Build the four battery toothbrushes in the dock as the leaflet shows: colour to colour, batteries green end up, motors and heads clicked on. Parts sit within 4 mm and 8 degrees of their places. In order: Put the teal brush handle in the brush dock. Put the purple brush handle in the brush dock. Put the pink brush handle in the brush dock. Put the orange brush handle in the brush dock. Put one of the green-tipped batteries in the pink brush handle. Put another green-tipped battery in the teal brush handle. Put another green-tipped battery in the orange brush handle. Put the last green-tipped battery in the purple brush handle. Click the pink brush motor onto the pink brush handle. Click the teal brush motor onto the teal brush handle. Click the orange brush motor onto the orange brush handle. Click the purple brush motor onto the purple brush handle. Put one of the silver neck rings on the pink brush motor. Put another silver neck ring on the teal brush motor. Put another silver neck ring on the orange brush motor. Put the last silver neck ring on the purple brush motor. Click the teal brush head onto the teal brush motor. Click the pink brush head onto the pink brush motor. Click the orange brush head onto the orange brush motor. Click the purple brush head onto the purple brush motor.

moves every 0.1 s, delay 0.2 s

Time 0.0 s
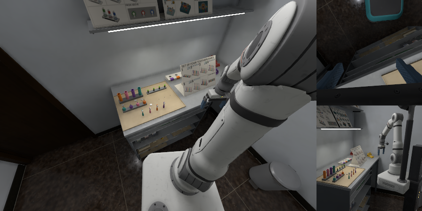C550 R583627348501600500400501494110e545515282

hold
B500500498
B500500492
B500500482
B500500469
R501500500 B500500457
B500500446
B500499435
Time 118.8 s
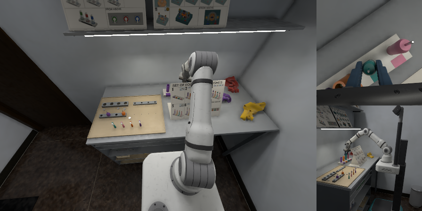C550 R567660448518591537590500456028e546557349

hold
R500508499
R500503499
R500499500
R500495500
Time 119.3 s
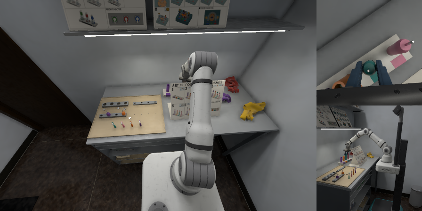C550 R567660447519591537590499456028e546557348

R500494499
R500496499
R500502499
R500506500
R500505499
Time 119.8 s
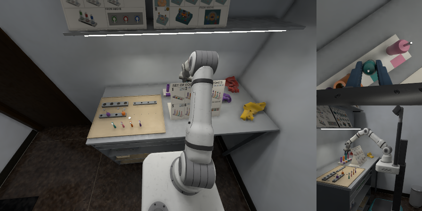C550 R567659447518591536590500456028e546556348

hold
hold
hold
R499501500499500500518
hold
hold
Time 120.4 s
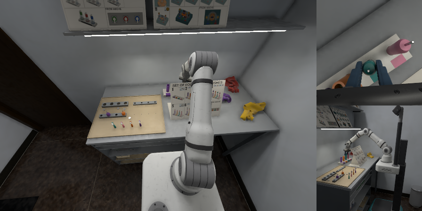C550 R567660447518591536590500456028e546557348

hold
hold
hold
hold
hold
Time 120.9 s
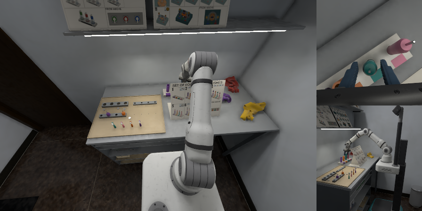C550 R567660447518592536590499456046e546557348

R501488499
R500475499
R498460499
R493453498
R483455495500499500500
R473463492500497500500
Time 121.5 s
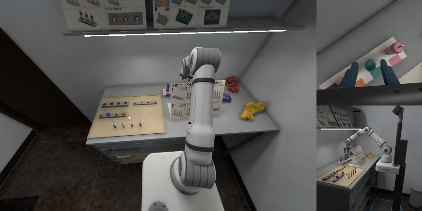C551 R565645447518592536590499456046e544550343

R462479489500496500500
R453495486500495500500
R449504484499495500500
R449506484499495501500
R449507482500494501500
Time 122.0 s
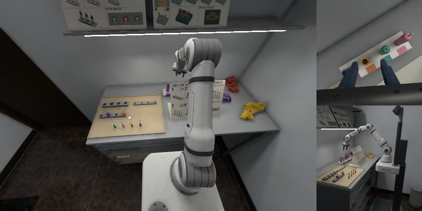C550 R544636440516592537593499463046e535541335

R449507481500494500500
R449507480500494500500
R450506480500494500500
R451507478500494501500
R451507477499494501500
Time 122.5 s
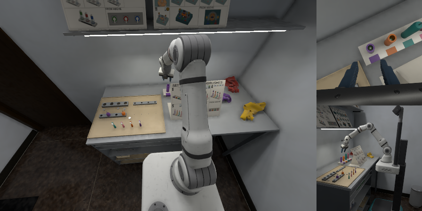C551 R516639430511591539596499473046e524537330

R451507477499494500500
R452506476500493500500
R452507475500493501500
R453507474500493501500
R453507473500493500500
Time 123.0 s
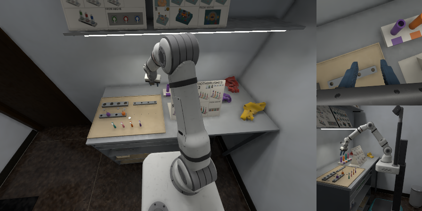C550 R489643418506592540599500485046e513535324

R453507472500493500500
R454506472499493500500
R455507471499493500500
R455507470500493501500
R455507469500493501500
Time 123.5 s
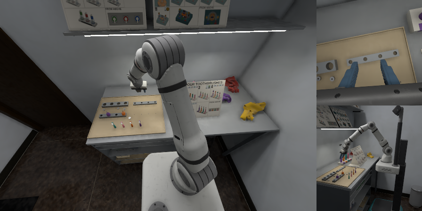C550 R464647403501592540600499498046e502535318

R456507469500493500500
R457507468499493500500
R458508468499493500500
R461511470500493501500
R469522476500494501500
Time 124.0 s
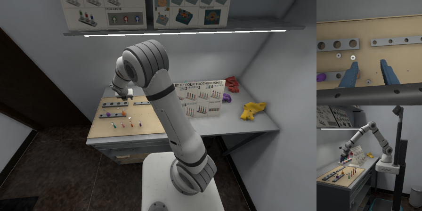C550 R440651386496592539599499512046e491537312

R479533483
R489532491500498500500
R496524496
R500513499
hold
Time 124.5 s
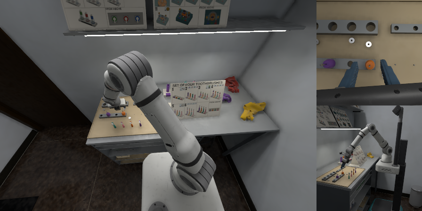C550 R429665378493592539598500518046e481544313

hold
R500499500
R500501500
R500510500
R500521500
R500528500
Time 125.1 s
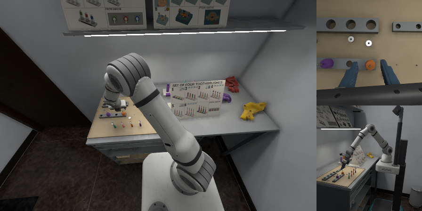C550 R429667378493592539598500518046e480546314

R500530500
R500523500
R500515500
hold
R500502500
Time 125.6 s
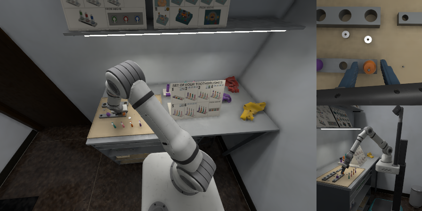C551 R429681378493592539598500518046e475553318

hold
R501500499500500500460
R501500499500500500460
R500499500500500500460
R500500500500500500465
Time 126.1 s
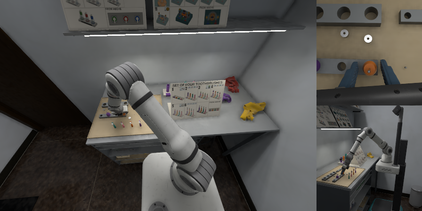C550 R429682378493592539598500518039e475554318

R500500500
hold
hold
hold
R500490500
R500481500
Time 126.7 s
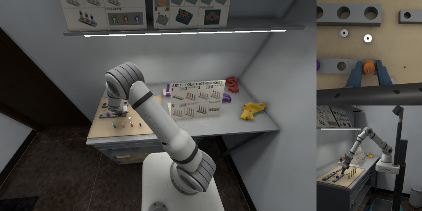C550 R429682378493592539598500518028e475554318

R502473502
R505471505500501500500
R514475513499503500500
R523483521500504500500
R532489529500505500500
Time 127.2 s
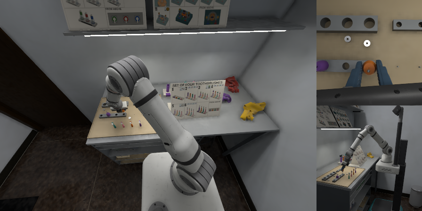C550 R432669381494592539599500516028e481546316

R538492534500506500500
R541492535500507500500
R542492534500507500500
R543492533501507499500
R543492532501507499500
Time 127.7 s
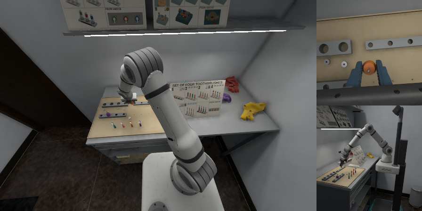C550 R455664400498592539600501503028e493544323

R544492531500506500500
R544492530500506500500
R545492529500506500500
R545492528500506500500
R546492527501506500500
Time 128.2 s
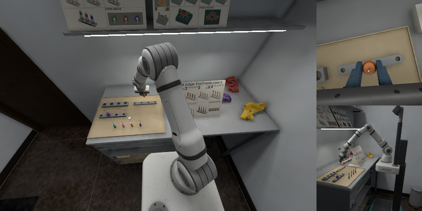C550 R477660415503592539600500493028e505543330

R547492527501506499500
R547492525500506499500
R547492525500506500500
R548492524500506500500
R549492522500506500500
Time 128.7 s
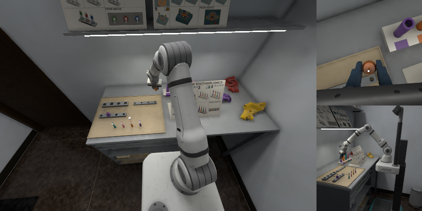C550 R503656429507592539598500482028e517544336

R549492521501506499500
R550492521501505499500
R550492520500505500500
R549492518500505500500
R544493515500505500500
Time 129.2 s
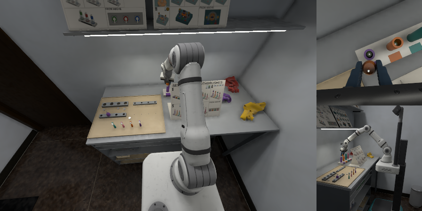C550 R530651440511592538596500471028e529547341

R536495512
R523503508500502499500
R512510504
R503508501
hold
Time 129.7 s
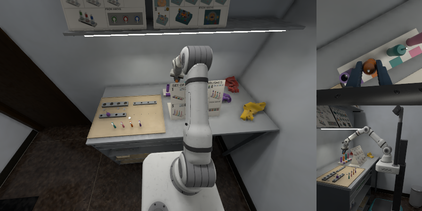C551 R546652446514592537594499466028e537551344

hold
R500500500
R500500500
hold
R500502499
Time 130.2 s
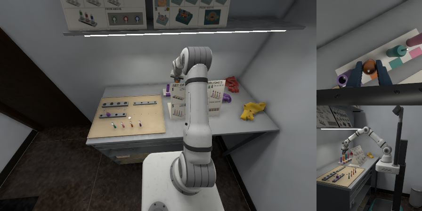C551 R547653446514592537594499466028e537551344

R500507500
R500511500
R500512500
R500511499
R500510499
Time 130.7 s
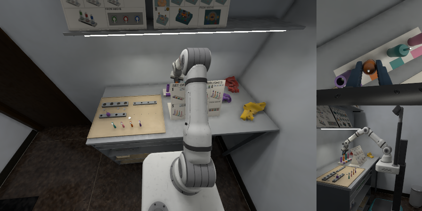C551 R547657446514592537594499466028e537553346

R500508500
hold
hold
hold
R500505500
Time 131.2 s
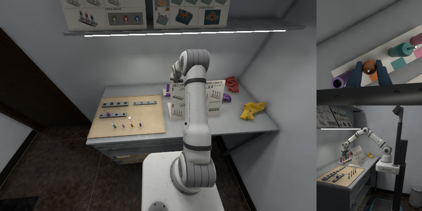C550 R547659446514592537594499466028e537554347

R500509500
R500512499
R500514499
R500514500499501501500
R500513500
R500509500
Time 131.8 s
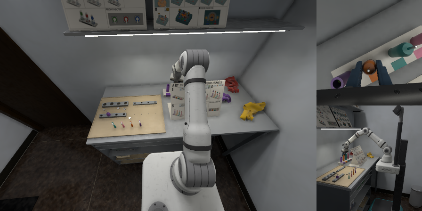C550 R547660447514591538594500466028e537555348

R500504500
R500499499
R500495499
hold
hold
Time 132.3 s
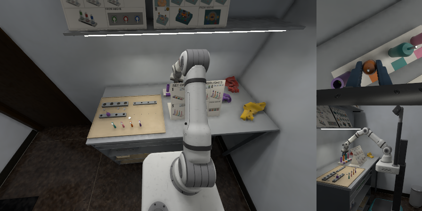C551 R547660446514592538594500466028e537554346

R500502500
R500505500
R500504499
hold
hold
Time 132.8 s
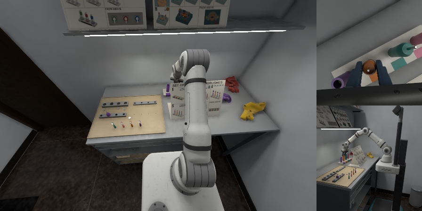C550 R547660446514592537594500466028e537554347

hold
R500502500499500500518
hold
hold
hold
hold
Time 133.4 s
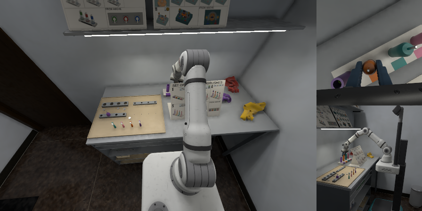C550 R547660446514592537594500466028e537555347

R500499500
hold
hold
hold
hold
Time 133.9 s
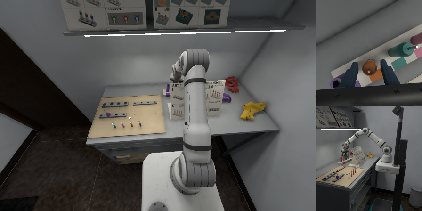C551 R547660446514592537594500466046e537555347

R500487499
R499474499
R494463496500499500500
R486460493500497500500
R472471487500495500500
R461486481500494500500
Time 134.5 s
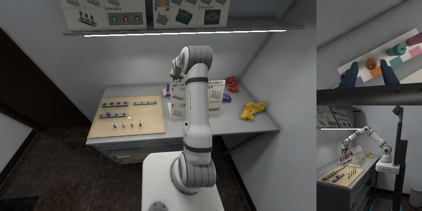C551 R544646444513592538595500467046e535547341

R454499478500493500500
R451506477500491500500
R450509476500491500500
R450509476500491500500
R450508476499491500500
